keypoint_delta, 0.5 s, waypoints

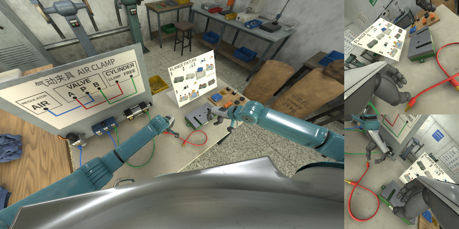R 228 553 331, 0 100 0, -58 0 82, 20, tips 15 29 124, 24 64 125, 6 65 125. L -14 632 332, -1 100 -2, -29 -3 -96, 21, tips 15 -29 124, 23 -64 125, 7 -65 125. Base. Camera 716, 0 83 56, 100 0 0

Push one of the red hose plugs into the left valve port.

R500500500503500496497500503t500500500i500500500m500500500 L500539500500500500500500500t500500500i500500501m500500500 B500500500
